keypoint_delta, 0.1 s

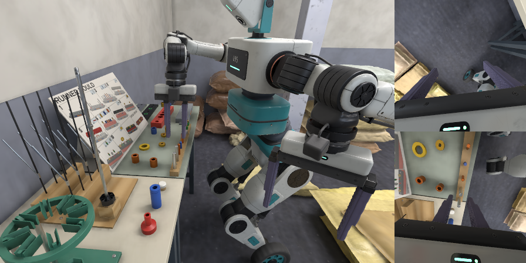R -69 321 631, -2 99 -15, 100 0 -8, 42. L 216 334 301, 0 100 0, -83 0 55, 128. Base. Camera 450, 0 44 90, 100 -1 0

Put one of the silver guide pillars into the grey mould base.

R501509509514497479485496481 B500500500
